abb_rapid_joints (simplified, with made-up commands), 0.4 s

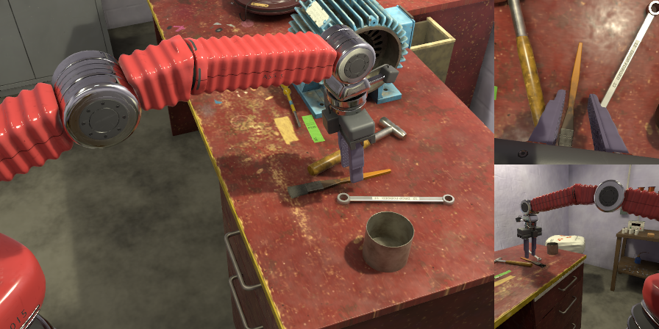R joints -51 70 31 -1 70 8, 549 638 43, 10 10 -99, 68 -74 -1, 35. Camera 771 -170 834, -36 63 -69, 89 46 -4
MoveAbsJ [-50.6,70.4,31.2,-0.7,70.3,8.3], v10, fine, tool0;
g_MoveTo 34.8;

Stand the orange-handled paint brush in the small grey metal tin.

MoveAbsJ [-50.9,71.0,31.5,-0.8,69.4,8.7], v30, fine, tool0;
